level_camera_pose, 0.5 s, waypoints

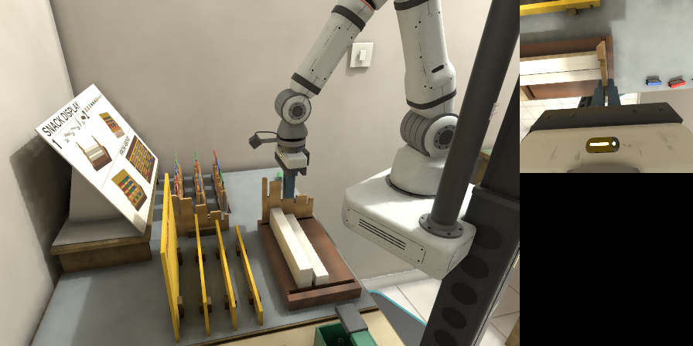R 74 415 715, 0 100 0, -23 0 97, 5. Base. Camera 537, 0 45 89, 100 0 0
R519604429500600500477500597005 B500500500

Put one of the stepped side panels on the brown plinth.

R519610429500600500477500597000
